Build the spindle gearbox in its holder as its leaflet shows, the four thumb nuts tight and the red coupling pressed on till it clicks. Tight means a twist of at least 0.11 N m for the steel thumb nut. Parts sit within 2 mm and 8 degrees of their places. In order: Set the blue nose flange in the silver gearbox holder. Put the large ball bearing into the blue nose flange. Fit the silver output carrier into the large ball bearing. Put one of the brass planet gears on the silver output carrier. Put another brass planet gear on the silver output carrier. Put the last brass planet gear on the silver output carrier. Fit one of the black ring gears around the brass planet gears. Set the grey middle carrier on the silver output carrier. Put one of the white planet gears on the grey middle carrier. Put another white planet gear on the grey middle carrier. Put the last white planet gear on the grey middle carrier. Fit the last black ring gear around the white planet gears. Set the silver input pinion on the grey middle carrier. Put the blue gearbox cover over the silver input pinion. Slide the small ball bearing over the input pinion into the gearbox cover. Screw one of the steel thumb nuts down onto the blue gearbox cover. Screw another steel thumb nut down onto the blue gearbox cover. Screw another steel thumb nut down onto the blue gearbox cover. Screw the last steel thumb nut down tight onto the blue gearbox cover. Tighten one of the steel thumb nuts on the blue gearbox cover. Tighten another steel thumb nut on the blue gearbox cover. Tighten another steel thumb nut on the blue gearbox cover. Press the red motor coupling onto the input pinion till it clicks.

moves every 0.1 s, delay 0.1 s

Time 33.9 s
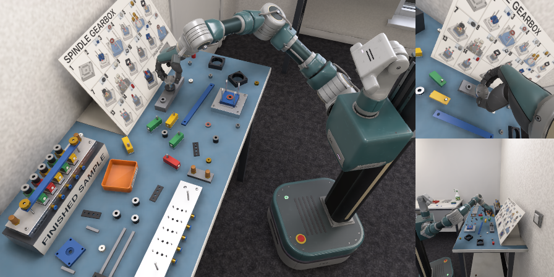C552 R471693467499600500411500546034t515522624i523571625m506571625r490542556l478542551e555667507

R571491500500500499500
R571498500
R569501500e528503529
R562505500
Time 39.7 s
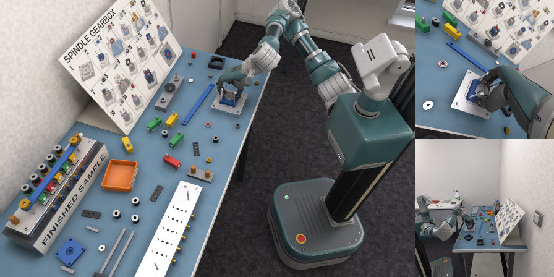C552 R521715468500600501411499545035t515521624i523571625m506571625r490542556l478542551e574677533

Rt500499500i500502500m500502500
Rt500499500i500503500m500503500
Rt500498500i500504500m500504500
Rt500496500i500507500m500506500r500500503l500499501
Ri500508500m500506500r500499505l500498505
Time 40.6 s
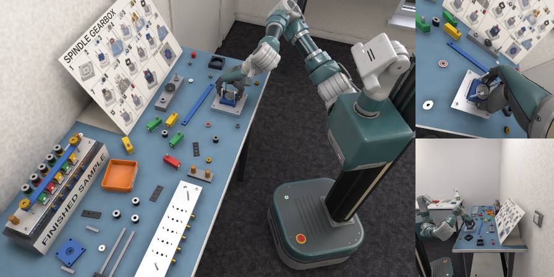C552 R521715468500600501411500545049t515516624i523580625m506578624r490539563l478540555e574677533

Rr500501504
Rr500500502l501500502
Rr500500502
R501499499m500502502
R501493499l500499501
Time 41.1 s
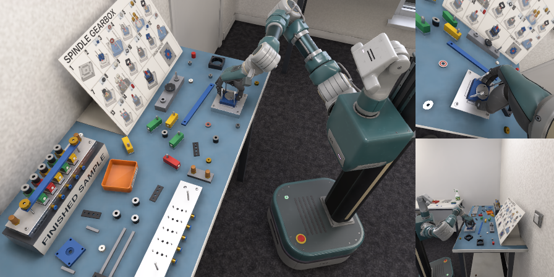C552 R521715468500600501411500545048t515515624i523578625m506578625r490540571l479540558e574677533

R501485499r499500499
R501477499m501500500r500500498
R501473499m500498499r500500498e504490498
R501472499r500500498e505489498
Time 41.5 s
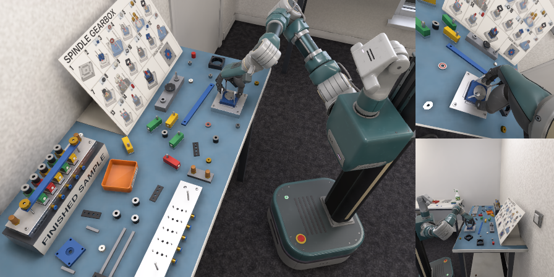C552 R521711468500600500411500545049t515515624i523578625m506580626r490540571l479539559e575675532

R501474500r500500498e504491498
R501479499r500500498e502494498
R501483499r500500498e502495499
R501490499r500500498
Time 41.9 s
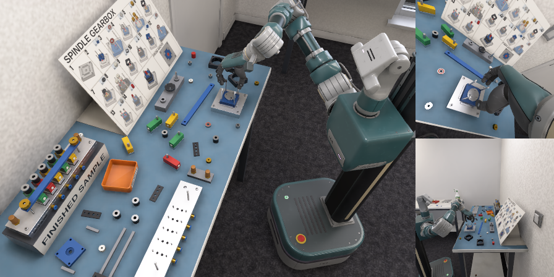C552 R521700468500600500411500545048t515515624i523578625m506578626r490540568l479539559e576671531

hold
hold
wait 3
Rt500497500i499504501m500495498
Rt500489501i497513502m499479487
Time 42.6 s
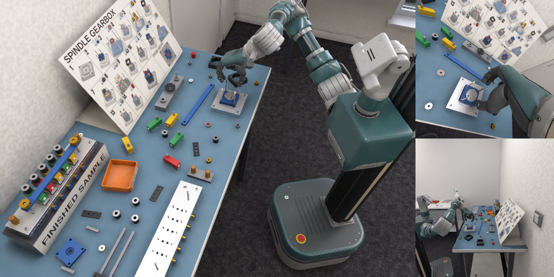C552 R521698468500600500411500545048t515515624i523578625m506578626r490540567l479539559e576670530

Rt500480500i494522500m499472472
Rt501477498i494521497m500474459
Rt501483498i495513497m501487465
hold
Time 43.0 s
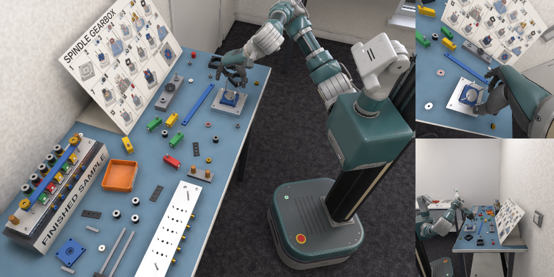C552 R521698468500600500411500545063t515496625i518600626m505548595r490540567l479539559e576670530

Rm500500492
hold
hold
hold
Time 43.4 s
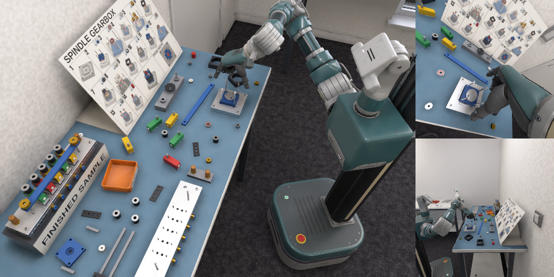C552 R521698468500600500411500545072t516488623i515606624m506544574r490540567l479539559e576670530

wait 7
R497492495500499500500t500509502i500491502
R491485490501499500500t500514502i500485502
R481484479502498499500t500515501i500484501
R472489469503497499500t500511500i500489500
R461495459504496498500t500509500i500489500
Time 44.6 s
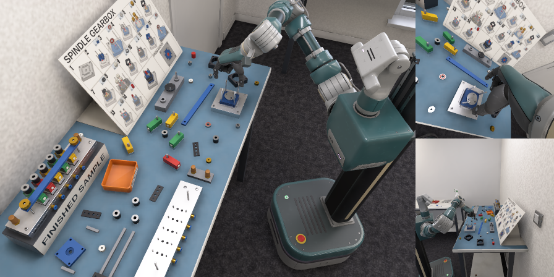C552 R517694464501600501410500544052t516501625i515591626m506544574r490540567l479539559e573666526

R456498453505495498500t500511500i500488500e468481449
R453499449506495498500t500511500i500489500e468484443
R455499447506494499500t500509500i500488500e469489438
R460499442507493499500t500509500i500489500
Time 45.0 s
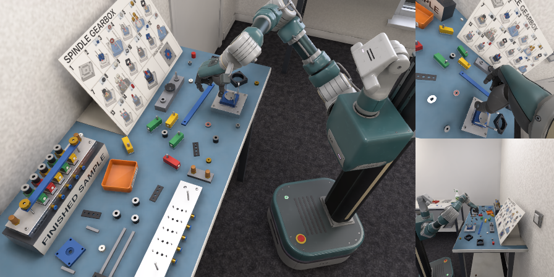C552 R500693447505600508408501538032t516514625i515577626m506544574r490540567l479539559e560658506

R469499438508492499500t499509500i499494500
R490499435509491498500t500501499i500497499
R512502436510490498500t500505498i501492498m500500499r500500498l500500499
R529513445510491499500t500504500i500499500m500499500r500500499l501500500
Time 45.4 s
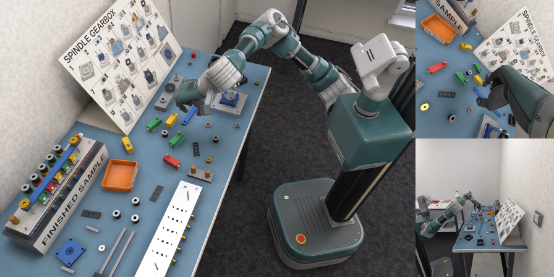C552 R488693423507598520404501528018t515523625i515567625m506544574r490540567l479539559e551657479

R533525456509492499500t500503500i500498500
R526537472506495499500t500506499i500495499m500500498r500501498l500501499
R516542483503497499500t500501500i500502500m500501500r500500501l500500501
R508540492i499504501m500500501r500500501l500500501e493510495
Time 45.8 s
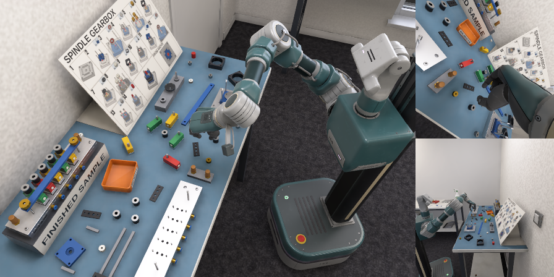C552 R499701405506594532402500518011t515527624i516563625m506543573r490540565l479539559e550657464

R505532496501499500500m500500502
R503521498
R502514499500500500500
R501507499
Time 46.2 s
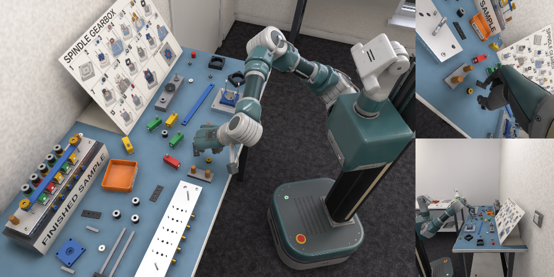C552 R501715403505594534401500516013t515527624i515566626m506543574r490540566l479539560e547660463

hold
R501500499
hold
hold
R501500500
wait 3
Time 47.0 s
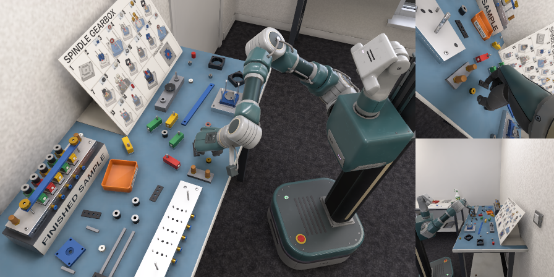C552 R501717403506594534401500516013t515527624i515566626m506544574r490540566l479539560e547661463

R501507497t500499500i500501500
R501514496
R501519497
R501516499
R502513499
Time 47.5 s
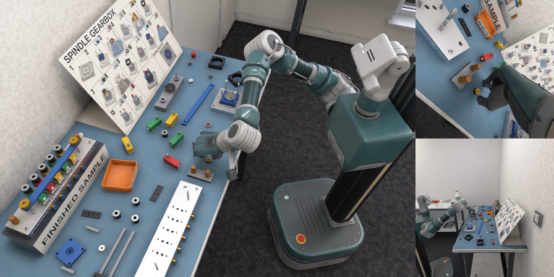C552 R501721402506594534401500516014t515526624i515567626m506544575r490540566l479539560e545663462

R502509499
R501505499
hold
hold
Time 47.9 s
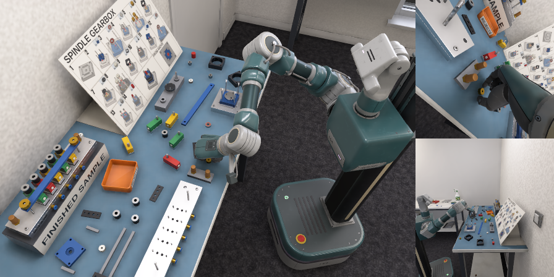C552 R501725402505594534401500516014t515526624i515567626m506544575r490540566l479539560e545664462

R501501500i500501500
R501500500t500502500i500497500
Rt500505500i501495500
hold
R502500499t500504500i501495500
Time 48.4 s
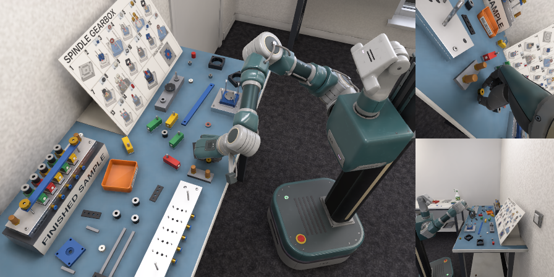C552 R500725402505594534401500516010t515529624i515565626m506544574r490540566l479539560e545664462

Rt499500500i500497499
Rt500504499i501492498m500500498r500500499l500500499
Rt500507498i501490497m500500497r500500497l501500497
Ri501492498m500500497
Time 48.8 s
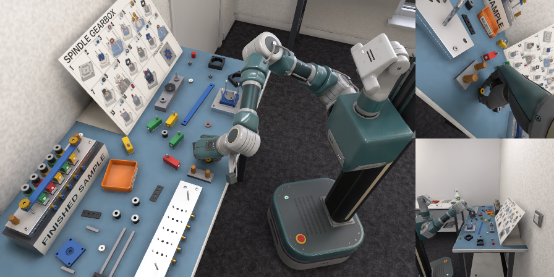C552 R501725402505594534401500516005t515532624i516561625m506544573r490540566l479539559e545664462

Rt501503499i501496499m500500497r500500497l501500497
Rt501502500i500497500m500500497r500500497
Rm500500497l500501498
Rr500501498
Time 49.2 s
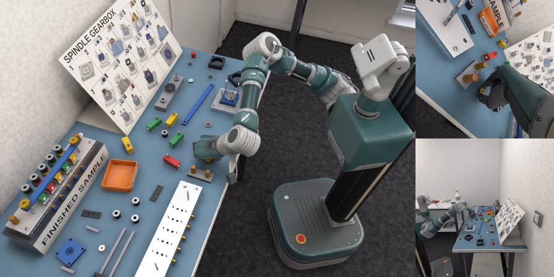C552 R501725402506594534401500516005t515532624i516560625m506544569r490540562l479539555e545664462

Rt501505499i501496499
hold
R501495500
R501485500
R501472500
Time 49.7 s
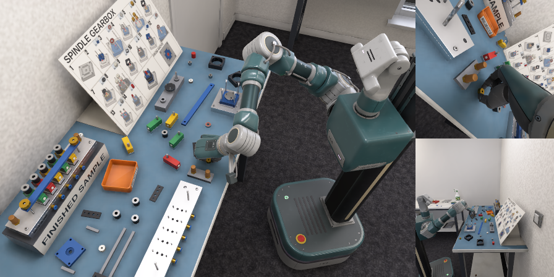C552 R501725402506594534401500516004t515533624i516560626m506544568r490541560l479540554e545664462

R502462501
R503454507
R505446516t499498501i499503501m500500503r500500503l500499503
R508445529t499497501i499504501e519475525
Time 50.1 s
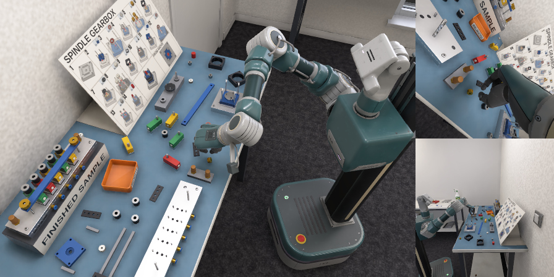C552 R501711403506594534401500516000t516537623i517556625m506544568r490541560l479540554e548659463

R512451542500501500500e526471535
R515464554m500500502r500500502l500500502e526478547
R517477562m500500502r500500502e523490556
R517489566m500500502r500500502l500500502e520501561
